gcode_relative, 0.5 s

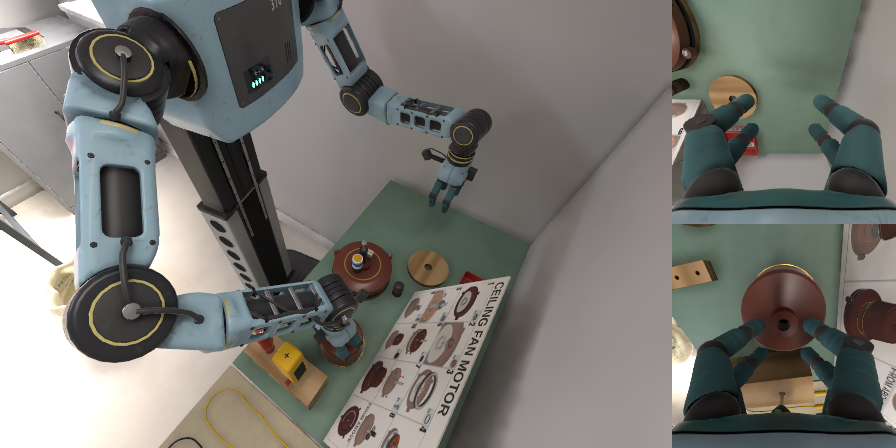R 368 -260 864, 0 0 -100, 94 -34 0, 39, tips 18 -28 132, 19 28 131, -19 28 131, -19 -28 131. L 485 188 952, 0 0 -100, 18 98 0, 60, tips 18 38 131, 19 -39 131, -19 -38 131, -19 38 131. Base. Camera 475 -452 1583, -28 54 -79, 90 43 -2

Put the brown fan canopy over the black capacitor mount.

T1 G91 G1 X-0.6 Y0.0 Z-1.3 A0.0 B0.0 C0.0 S28.9
T1 M100 (thumb) 0.0 5.1 0.0
T1 M100 (index) 0.0 -4.7 0.0
T1 M100 (middle) 0.0 -4.1 0.1
T1 M100 (ring) 0.0 4.1 0.1
T2 G91 G1 X0.0 Y0.0 Z0.0 A0.0 B0.0 C0.0 S60.0
